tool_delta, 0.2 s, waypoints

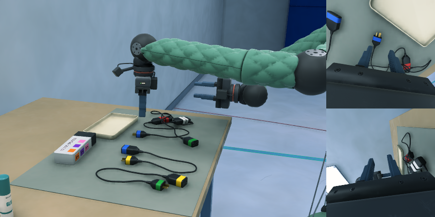R 134 339 1344, -96 0 27, 0 100 0, 34. L -61 372 1176, -2 100 -1, -1 1 100, 42. Camera 458, 1 29 96, 100 -2 0

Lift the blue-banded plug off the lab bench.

R500500500 L517485511500498509500
